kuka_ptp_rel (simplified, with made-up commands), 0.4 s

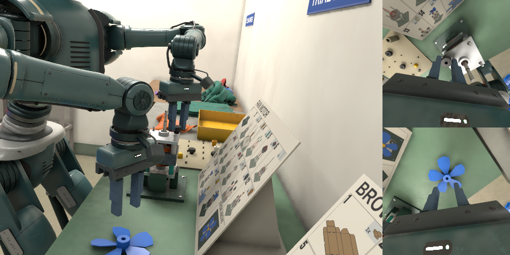R joints 88 76 -103 126 -99 78 -100, 346 -305 97, 1 1 -100, -48 -88 -1, 36. L joints 97 20 -96 108 -85 85 -136, 376 16 174, 0 0 -100, -70 -72 0, 25. Torso joints 378. Base. Camera 520 -864 421, -12 96 -27, 98 15 11

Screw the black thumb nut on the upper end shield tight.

L: PTP_REL {A1 0.01, A2 0.01, A3 0.02, A4 -0.01, A5 0.03, A6 0.01, A7 -25.61}
L: GRIP(0.0)
